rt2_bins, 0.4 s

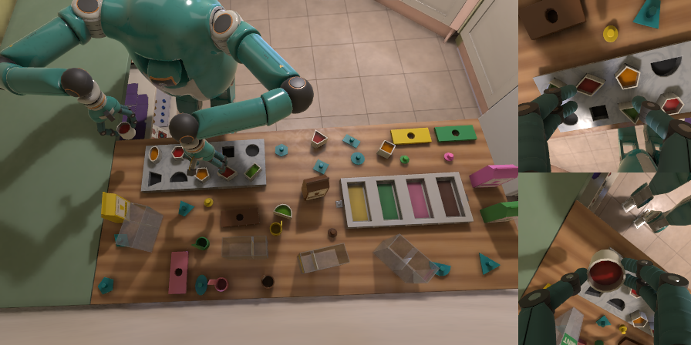R 370 -79 1021, 0 0 -100, -81 59 0, 40, tips 0 -28 145, 12 28 147, -12 29 147. L 434 234 998, -1 3 -100, -3 -100 -3, 70, tips 0 44 145, 12 -43 147, -12 -43 147. Base. Camera 732 515 1841, -33 -13 -93, -21 98 -6

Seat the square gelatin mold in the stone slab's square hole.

0 128 128 128 128 128 128 203 128 128 128 128 128 128 128 128 128 133 141 129 127 128 112 113 128 128 128 128 128 128 128 128 128 128 128 128
